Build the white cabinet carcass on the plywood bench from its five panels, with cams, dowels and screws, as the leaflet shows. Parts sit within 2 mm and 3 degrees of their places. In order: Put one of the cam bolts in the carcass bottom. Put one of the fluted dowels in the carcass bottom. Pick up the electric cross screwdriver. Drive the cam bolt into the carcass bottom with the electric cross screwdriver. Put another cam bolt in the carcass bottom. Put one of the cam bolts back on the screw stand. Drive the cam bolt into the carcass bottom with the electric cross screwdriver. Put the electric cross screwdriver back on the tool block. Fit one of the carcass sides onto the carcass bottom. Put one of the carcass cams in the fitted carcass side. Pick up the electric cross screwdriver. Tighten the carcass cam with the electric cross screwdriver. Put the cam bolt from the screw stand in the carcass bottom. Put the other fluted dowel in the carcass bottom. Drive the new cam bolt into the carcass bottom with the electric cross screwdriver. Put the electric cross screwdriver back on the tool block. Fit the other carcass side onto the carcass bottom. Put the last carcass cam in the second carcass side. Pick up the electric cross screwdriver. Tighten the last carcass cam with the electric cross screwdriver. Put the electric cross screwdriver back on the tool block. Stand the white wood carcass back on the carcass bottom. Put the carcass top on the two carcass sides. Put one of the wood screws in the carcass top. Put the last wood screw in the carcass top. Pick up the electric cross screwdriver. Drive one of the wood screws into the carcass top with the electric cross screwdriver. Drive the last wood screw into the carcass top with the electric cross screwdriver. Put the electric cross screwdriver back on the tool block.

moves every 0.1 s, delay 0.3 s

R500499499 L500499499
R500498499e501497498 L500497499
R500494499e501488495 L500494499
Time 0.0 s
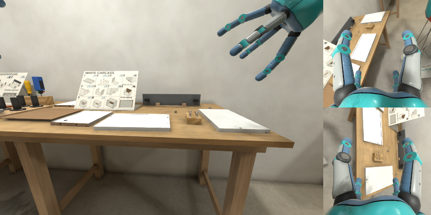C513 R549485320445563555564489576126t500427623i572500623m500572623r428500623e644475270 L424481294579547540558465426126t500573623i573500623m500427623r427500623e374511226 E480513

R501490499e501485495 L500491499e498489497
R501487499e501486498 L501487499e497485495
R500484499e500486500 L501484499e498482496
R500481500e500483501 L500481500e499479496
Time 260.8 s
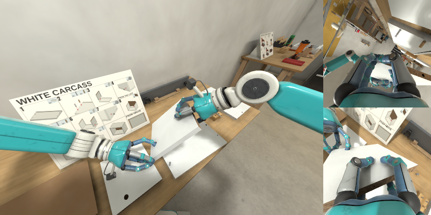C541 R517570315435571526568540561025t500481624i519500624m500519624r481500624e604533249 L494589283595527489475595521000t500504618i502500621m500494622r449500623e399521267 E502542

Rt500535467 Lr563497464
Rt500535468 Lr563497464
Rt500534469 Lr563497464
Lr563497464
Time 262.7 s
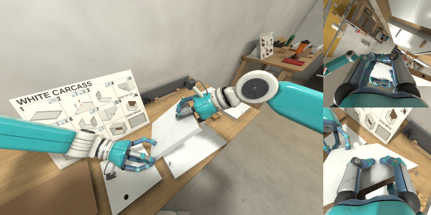C541 R517570315435571527569540561018t500485621i517500622m500517623r483500623e604533249 L494589283595528488475595521003t500506619i504500622m500490623r446500623e399521268 E502542

Lt500533503i538500501m500466500r477500497
Lt500523501i528500500r479500495
Li516500500r481500493
R498499496 Lt500505500m500493500r482500492
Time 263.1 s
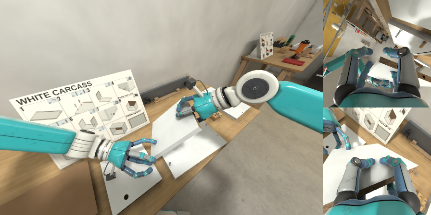C541 R518570315435571528569539561018t500485621i517500622m500517623r483500623e604533249 L494590283595528488475595521048t500531623i528500623m500470623r436500625e399521267 E502542

Rt500534470i456501447m500454445r545501445 Lm500497500r482500491
Lt500501500
Lr482500490
hold
Lr483500490
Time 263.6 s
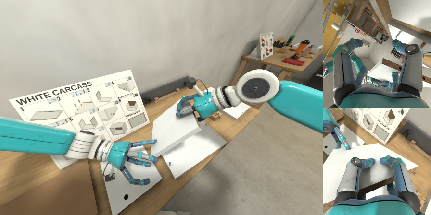C541 R518569316436571529569538561018t500485621i517500622m500517623r483500623e604533249 L494590282595528488475595520085t500549623i549500623m500451623r430500625e398521267 E502542

L501496503r483500489
L495493504r483500489
L487488505r483500489
L476481506r485500488
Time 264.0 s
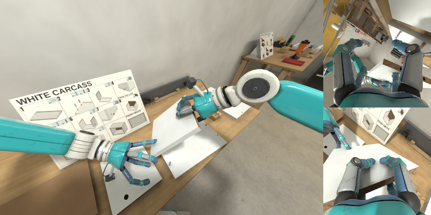C541 R518569316436571529569538561018t500485621i517500622m500517623r483500623e604533249 L494590282595528488475595520085t500549623i549500623m500450623r428500625e398521267 E502542

L466476507e473475502
R500498499499499501500 L468479504r502500499
L476484503r509500505
L487491500r511500507
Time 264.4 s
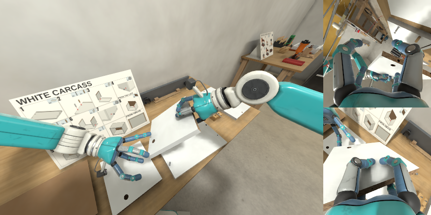C541 R517570315435571527569540561018t500485621i516500622m500517623r484500622e603534249 L486584284595528488475594521085t500550623i549500623m500450623r417500619e393517267 E502542

Rt500533471i456501447r544501445
Ri456501448r544501445 Lr505500503
Ri456501448r544501445 Lr505500502
Ri456501447r544501444 Lr506500501
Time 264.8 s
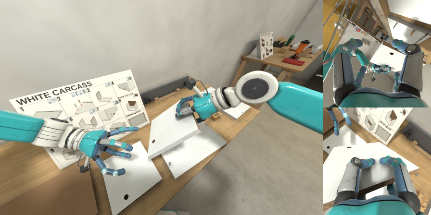C541 R517570315434571527568540561018t500485621i516500622m500517623r484500622e604533249 L477579285595528488475595521086t500550623i549500623m500450623r424500621e385509267 E502542

Rt500533472i456501448r544501445 Lr507500500
R497495496502498497500i456501448r544501445 Lr506500500
R493492493506494492500i456501447r544501444 Lr506500500
R486487488512489484500i456501447r544501444 Lr506500500
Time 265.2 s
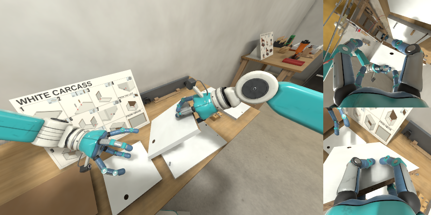C541 R517570315434571526568540561018t500485621i516500622m500517623r484500622e604533249 L477579285595528488475595521086t500550623i549500623m500450623r431500624e385509267 E502542

R480481483516483475500i456501447r544501444 Lr507500500
R476478480517479470500i456501447r544501444 Lr507500500
R475478480516477468500i456502447r544501444 Lr507500500
R477486481513479471500i456502447r544501444e468480538 Lr507500500
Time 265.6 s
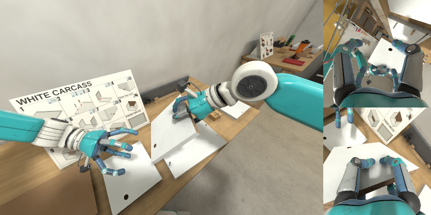C541 R513567311445578529565519573018t500485621i516500622m500517623r484500622e602532252 L477579285595528488475595521086t500550623i549500623m500450623r438500623e385509267 E502542

R483498485509483477500i456502447r544501444 Lr507500500
R490509490505489485500i456502447r544501444
R495513495502495494500i456502447r544501444 L500498499
R499510498500499499500t500533473i456502447r544501444
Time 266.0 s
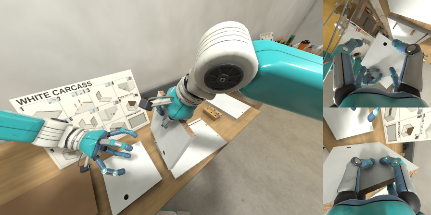C541 R504561303473589535537476590018t500485621i516500622m500517623r484500622e591525268 L477579285595528488475595521086t500550623i549500623m500450623r446500623e385509267 E502542

R500504498i456502447r544501444
Ri456502447r544501444
Ri456502447r544501444
Ri456502447r544501444
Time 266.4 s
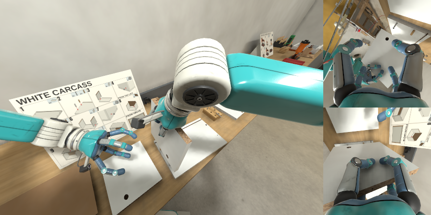C541 R502566302479590537528470591018t500485621i516500622m500517623r484500622e585524270 L477579285595528488475595521086t500550623i549500623m500450623r450500623e385509267 E502542

R500498499500500499500i456502447r544502443
R500499499500500498500i456502447r544502443
R498500498500501497500i456502447r544502443
R497502497500501495500i456502447r544502443
R497502497500501495500i456502447r544502443
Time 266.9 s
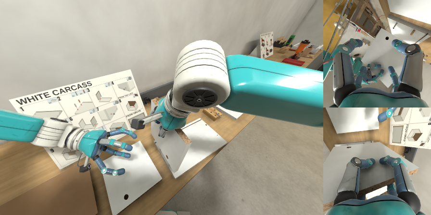C541 R502566301479591537528470591018t500485621i516500622m500517623r484500622e585524270 L477579285595528488475595521086t500550623i549500623m500450623r450500623e385509267 E502542

R498501498500501496500i456502447r544502443
Rt500532474i456502447r544502443
R499498499i456502447r544502443
Ri456502447m500454444r544502443
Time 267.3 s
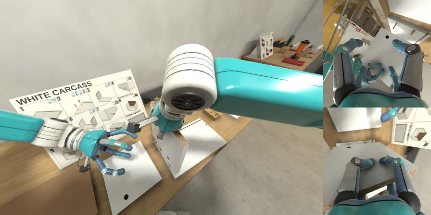C541 R502568301485592537527468591018t500485621i516500622m500517623r484500622e581524271 L477579285595528488475595521086t500550623i549500623m500450623r450500623e385509267 E502542

R500498499i456502447r544502443
Ri456502447r544502443
Ri456502447r544502443
Ri456502447r544502443
R500499499i456502447r544502443
Ri456502447r544502443
Rt500532475i456502447r544502443
Ri456502447r544502443
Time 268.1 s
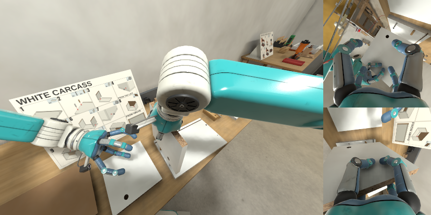C541 R501568301487592537527467591018t500485621i516500622m500517623r484500622e580524271 L477579285595528488475595521086t500550623i549500623m500450623r450500623e385509267 E502542

Ri456502447r544502443
Ri456502447r544502443
R501500499i456502447r544502443
R501502498i456502447r544502443
R501503498i456502447r544502443
R500503498500499500500i456502447r544502443
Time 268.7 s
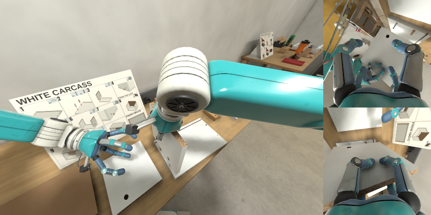C541 R501569301487592537527467591018t500485621i516500622m500517623r484500622e580524271 L477579285595528488475595521086t500550623i549500623m500450623r450500623e385509267 E502542

Ri456502447r544502442
Ri456502447r544502442
Ri456502447r544502442
Rt500531476i456502447r544502443
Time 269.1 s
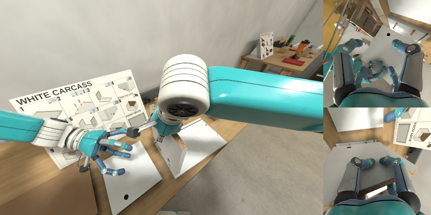C541 R502571300486592537526467591018t500485621i516500622m500517623r484500622e580525270 L477579285595528488475595521086t500550623i549500623m500450623r450500623e385509267 E502542

R500498499i456502447r544502442
R500500499i456502447r544502442
R500501499i456502447r544502442
R500502498i456502447r544502442
R500503498i456502447r544502442
R500504499i456502447r544502442
R500504500i456502447r544502442
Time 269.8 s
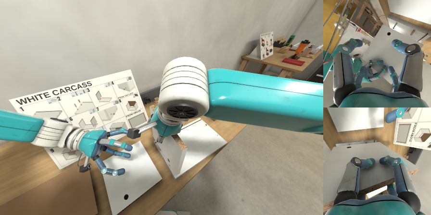C541 R501572301486592537526467591019t500485621i516500622m500517623r484500622e581525269 L477579285595528488475595521086t500550623i549500623m500450623r450500623e385509267 E502542

Ri456502447r544502442
Ri456502447r544502442
Ri456502447r544502442
Rt500531477i456502447r544502442
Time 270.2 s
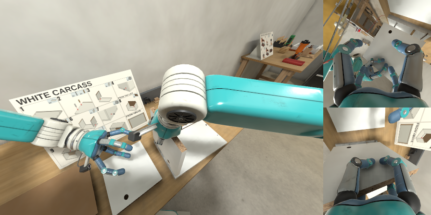C541 R502574301486592537527467591018t500485621i516500622m500517623r484500622e580526269 L477579285595528488475595521086t500550623i549500623m500450623r450500623e385509267 E502542

R500498498i456502447r544502442
R500501498i456502447r544502442
R500504499i456502447r544502442
R500505499i456502447r544502442
R500505498i456502447r544502441e499499500
R500504498500500499500i456503447r544502442
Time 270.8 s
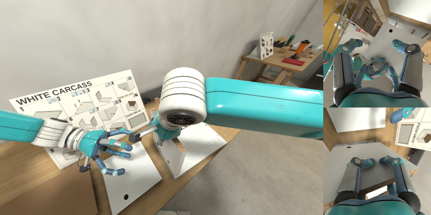C541 R502575300486592537526467591019t500485622i516500622m500517623r484500622e581527268 L477579285595528488475595521086t500550623i549500623m500450623r450500623e385509267 E502542

Ri456503447r544502442
Ri456503447r544502442
Ri456503447r544502442
R500503499i456503447r544502442
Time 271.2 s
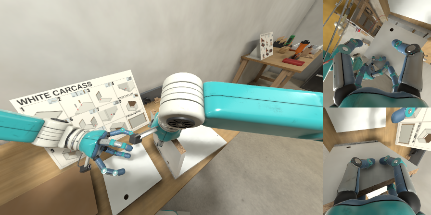C541 R501577301486592538527467590019t500485622i516500622m500517623r484500622e580527268 L477579285595528488475595521086t500550623i549500623m500450623r450500623e385509267 E502542

R499505499t500530477i456503447r544502442
R499508498i456503447r544502441
R500510498i456503447r544502441
R500511498i456503447r544502442
Ri456503447r544502442
R499509498t500535468i456500449m500454445r544500448
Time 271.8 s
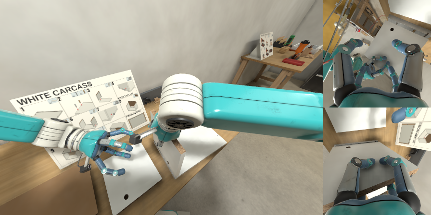C541 R501577301486592538527467590019t500485622i516500622m500517623r484500622e580527268 L477579285595528488475595521086t500550623i549500623m500450623r450500623e385509267 E502542

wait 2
R500510498
R500512498
R500513498
R500514498
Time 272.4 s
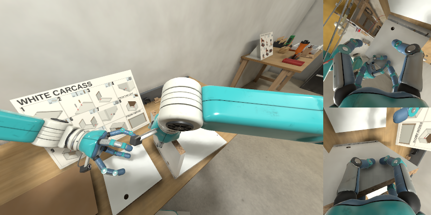C541 R501578301486591538527466590018t500485621i516500622m500517623r484500622e580527268 L477579285595528488475594521086t500550623i549500623m500450623r450500623e385509268 E502542

R499516498498500499500
R500516498
R500515498
hold
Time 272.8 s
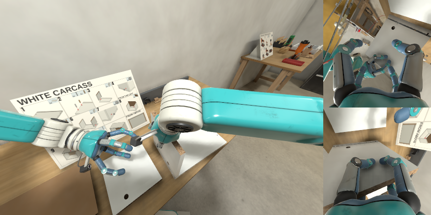C541 R501579301486591539527466590018t500485621i516500622m500517623r484500622e580528268 L477579285595528488475594521086t500550623i549500623m500450623r450500623e385509268 E502542

hold
R500516499
R500518499
R500519498
R500520498
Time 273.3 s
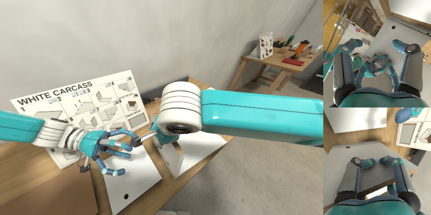C541 R501580301486591539527465590018t500485621i516500622m500517623r484500622e580528268 L477579285595528488475594521086t500550623i549500623m500450623r450500623e385509268 E502542

hold
hold
R500520499
R500521499
hold
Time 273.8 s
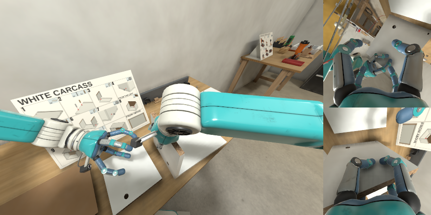C541 R501580301486591540527465590018t500485621i516500622m500517623r483500622e580528267 L477579285595528488475594521086t500550623i549500623m500450623r450500623e385509268 E502542

hold
R501516499
R501510499
R500504499
R500499498
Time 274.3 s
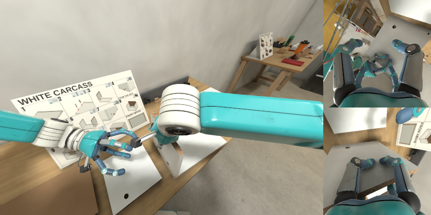C541 R501580301486591540527465590018t500485621i516500622m500517623r483500622e579528268 L477579285595528488475594521086t500550623i549500623m500450623r450500623e385509268 E502542

R499498498
hold
hold
R501498497499497499500e503497504
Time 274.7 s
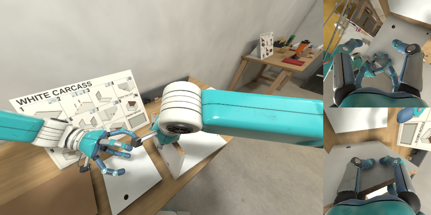C541 R502580300486592538527467590018t500486621i516500622m500517623r484500623e580528267 L477579285595528488475595521086t500550623i549500623m500450623r450500623e385509267 E502542

R503498495500494499500e507496504
R506498492500490499500e513495502
R509498490499486499500e517494502
R511498490499483499500e520492502
R511498491500483499500e520491503
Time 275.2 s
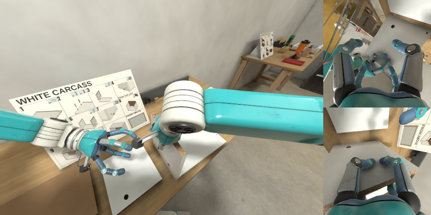C541 R502580300485592537524467591018t500485621i516500622m500517623r484500622e582527267 L477579285595528488475595521086t500550623i549500623m500450623r450500623e385509267 E502542

R512498491500484499500e520490503
R513498492500484499500e520489503
R514498493500484499500e520488503
R515498494500483499500e520486504
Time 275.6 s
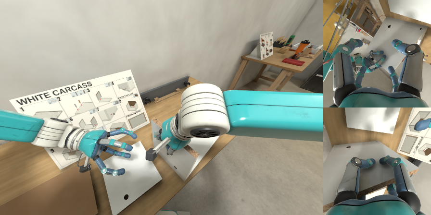C541 R506580296477592533503467594018t500485621i516500622m500517623r484500622e590525268 L477579285595528488475595521086t500550623i549500623m500450623r450500623e385509267 E502542

R515498495500484499500e520485504
R516498496500484499500e519484503
R517498496500484499500e518483503
R517498498500484499500e517482504
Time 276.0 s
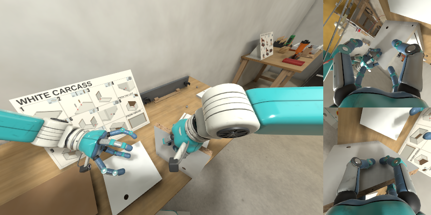C541 R512580293470592526480467592018t500485621i516500622m500517623r484500622e599520269 L477579285595528488475595521086t500550623i549500623m500450623r450500623e385509267 E502542

R516498499500484499500e515482505
R513498500501484499500e511482506
R508498499501484499500e506484507
R503497500500485499500e501487508
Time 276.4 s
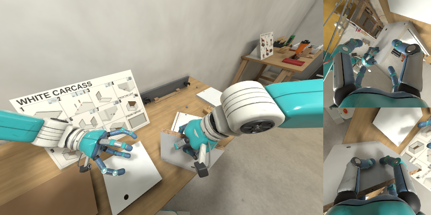C541 R519580291465592518459468585018t500485621i516500622m500517623r484500622e607513270 L477579285595528488475595521086t500550623i549500623m500450623r450500623e385509267 E502542

R501497500500488499500
R499497500501491499500
hold
R499498498501498500500
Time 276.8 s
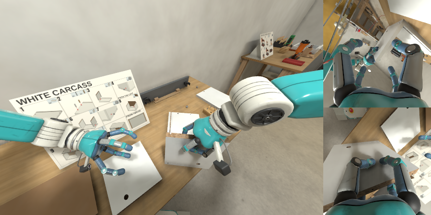C541 R523580291462592509441468574018t500485621i516500622m500517623r484500622e610506273 L477579285595528488475595521086t500550623i549500623m500450623r450500623e385509267 E502542

hold
hold
Rt500532472i458500454m500455451r543500453
Rt500517490i475500484m500473483r526500484
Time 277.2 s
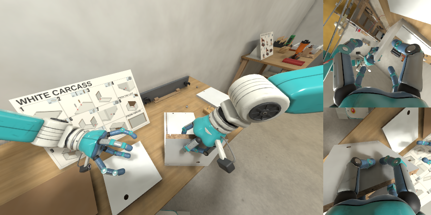C541 R523580291461592507435467569018t500485621i516500622m500517623r484500622e610505274 L477579285595528488475595521086t500550623i549500623m500450623r450500623e385509267 E502542

Rt500499500i500500501m500500501r500500501
Rt500498500i502500500m500502500r498500500
Rt500498500i503500500m500503500r497500500
Rt500497500i504500500m500503499r497500499
R500500499500500500500t500490500i511500500m500510499r490500499
Rt500484501i513500501m500514499r486500499
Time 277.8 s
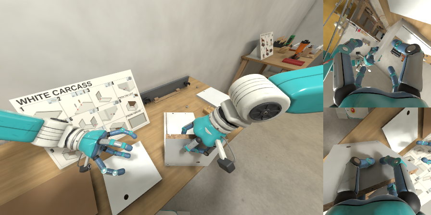C541 R523580291461592507435467568023t500483622i517500623m500519624r481500624e610505274 L477579285595528488475595521086t500550623i549500623m500450623r450500623e385509267 E502542

Rt500488501r489500500
Rt500495501m500505500r494500500
Rr499500500
hold
